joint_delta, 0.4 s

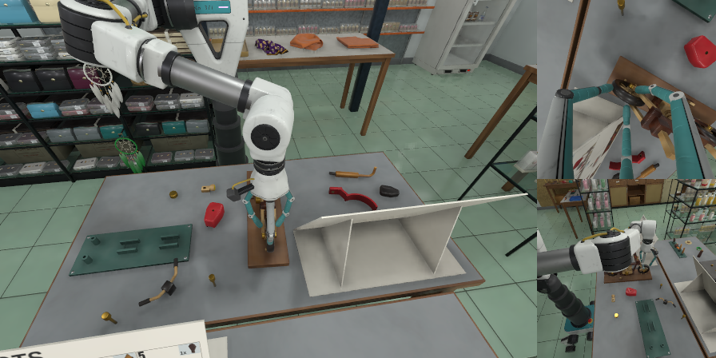R joints 95 4 -109 77 97 -73 -103, 619 98 907, 1 0 -100, -100 9 -1, 46, tips 0 -36 200, 22 13 201, -23 13 201. Torso joints 395. Base. Camera 961 45 1411, -71 10 -69, 14 99 0

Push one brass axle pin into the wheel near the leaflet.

R520506508510514487501495t500500500i497498499m503497499
